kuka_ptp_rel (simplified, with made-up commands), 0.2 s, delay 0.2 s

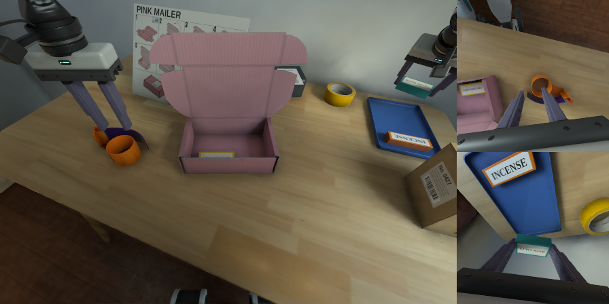R joints 98 47 -98 47 69 -68 50, 679 -582 116, 40 -41 -82, 72 70 0, 84. L joints 128 45 -123 95 115 -84 41, 476 265 136, 0 0 -100, 0 100 0, 44. Torso joints 211. Base. Head 0 50. Camera 147 0 426, 64 0 -77, 0 -100 0

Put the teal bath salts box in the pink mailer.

R: PTP_REL {A1 0.08, A2 0.05, A3 0.01, A4 0.17, A5 -0.04, A6 -0.11, A7 0.08}
R: GRIP(81.4)
